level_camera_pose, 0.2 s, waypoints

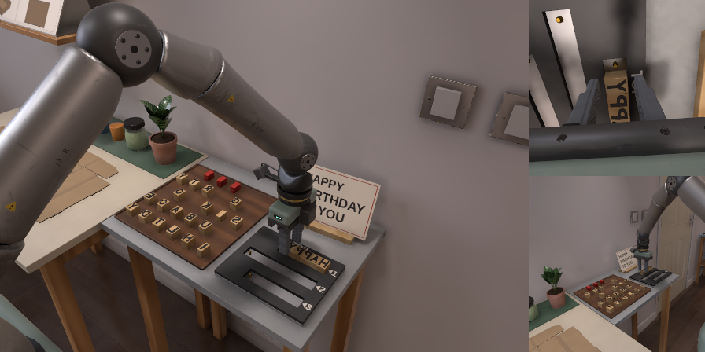R 67 603 646, 0 100 0, 58 0 81, 38. Base. Camera 645, 1 56 83, 100 -2 0
R517651411500600500558500581038 B500500500

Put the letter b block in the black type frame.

R511647414500600500558500582038
